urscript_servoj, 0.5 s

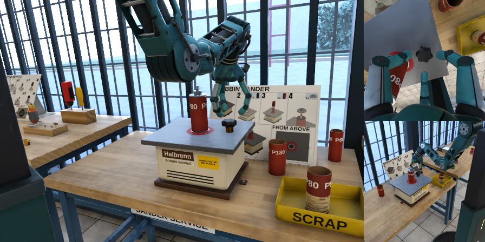R joints -9 22 87 29 -81 134, 531 126 961, 0 0 -100, -53 -85 0, 60, tips 0 -39 152, 33 19 152, -33 19 152. Torso joints 812. Base. Camera -119 -387 1168, 64 72 -27, 73 -68 -8
servoj([-0.1599, 0.3801, 1.5129, 0.5089, -1.4122, 2.3352])
rq_move(152)
set_thumb([0.000, -0.039, 0.152])
set_index([0.033, 0.019, 0.152])
set_middle([-0.033, 0.019, 0.152])
set_torso([0.812])
set_base([0.000, 0.000, 0.0000])

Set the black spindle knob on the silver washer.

servoj([-0.1676, 0.3613, 1.4833, 0.4795, -1.3347, 2.3738])
rq_move(157)
set_thumb([0.000, -0.037, 0.151])
set_index([0.030, 0.017, 0.152])
set_middle([-0.030, 0.018, 0.151])
set_base([0.000, 0.000, -0.0005])
